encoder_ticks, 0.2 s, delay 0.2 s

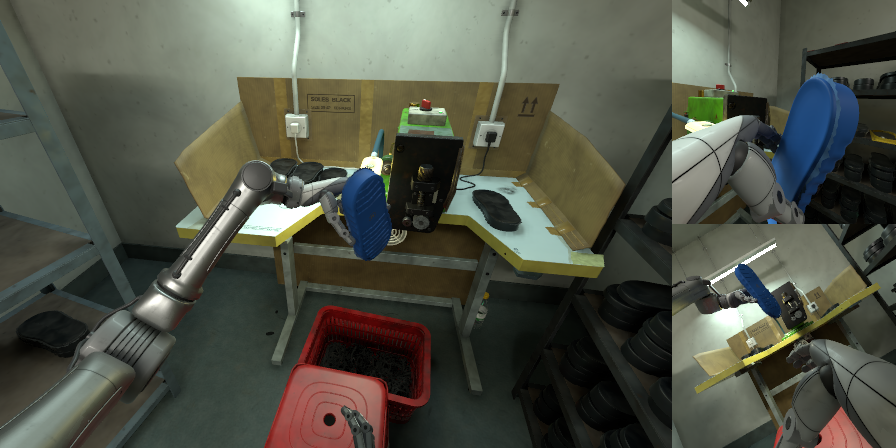R joints -18 16 -54 117 85 40 -28, 399 23 624, 70 68 -21, 70 -60 38, 104, tips 8 -21 127, 25 123 128, 7 124 129, -11 124 125. L joints 55 21 -20 89 90 -65 8, 679 -63 944, -32 -69 -65, -62 67 -40, 86, tips 10 -1 134, 27 -102 136, 8 -104 135, -11 -47 60. Torso joints 559. Base. Head 0 32. Camera 144 0 1279, 84 0 -54, 0 -100 0
1849,2230,1432,3383,3016,2498,1731,104,8,-21,127,25,123,128,7,124,129,-11,124,125,2675,2289,1821,3056,3071,1304,2137,86,10,-1,134,27,-102,136,8,-104,135,-11,-47,60,559,0,0,2048,2048,2414

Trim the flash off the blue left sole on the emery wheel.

1849,2230,1432,3383,3016,2498,1731,104,7,-21,127,25,124,128,7,123,130,-11,124,125,2676,2290,1821,3057,3071,1303,2138,71,7,-38,131,25,-84,137,6,-86,134,-11,-46,60,559,0,0,2170,2048,2414
